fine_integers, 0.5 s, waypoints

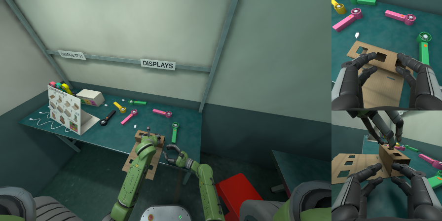R 452 -13 53, 57 81 -15, 82 -55 17, 20, tips 19 -18 147, 18 18 146, -18 18 147, -18 -17 146. L 520 88 111, 71 2 -70, 3 -100 1, 45, tips 18 30 147, 18 -31 147, -18 -31 147, -18 30 147. Base. Camera 115 -2 765, 71 -1 -70, -2 -100 0
45191,-1313,5262,-17476,-11067,-16426,2012,1884,-1787,14650,1842,1825,14648,-1842,1810,14690,-1842,-1743,14628,51992,8810,11135,-28928,-420,-12100,4463,1842,3009,14674,1842,-3054,14671,-1842,-3083,14682,-1842,3017,14696,0,0,0

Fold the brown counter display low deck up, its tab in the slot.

34938,2134,5191,-14984,-16628,-18790,2003,1882,-1787,14655,1842,1862,14654,-1842,1881,14618,-1842,-1754,14624,54527,4718,9859,-28998,-1341,-11058,4473,1842,3028,14687,1842,-3045,14701,-1842,-3062,14702,-1842,3051,14702,12,-15,-1
